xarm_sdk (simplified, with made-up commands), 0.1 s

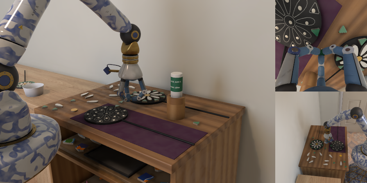R 492 -91 33, -4 2 -100, 100 -1 -4, 9, tips 0 -12 131, 11 6 131, -11 7 131. Base. Camera -233 -760 391, 72 62 -31, 65 -76 -3
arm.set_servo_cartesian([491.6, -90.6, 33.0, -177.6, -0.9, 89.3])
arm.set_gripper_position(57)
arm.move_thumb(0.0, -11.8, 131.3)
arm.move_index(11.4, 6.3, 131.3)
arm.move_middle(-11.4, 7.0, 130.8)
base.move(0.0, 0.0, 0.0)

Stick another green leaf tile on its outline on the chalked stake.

arm.set_servo_cartesian([450.3, -110.3, 39.8, -177.2, -1.1, 86.3])
arm.set_gripper_position(0)
arm.move_thumb(0.0, -7.7, 129.1)
arm.move_index(3.8, 2.8, 126.6)
arm.move_middle(-5.4, 3.0, 126.7)
base.move(0.1, 0.1, 0.0)
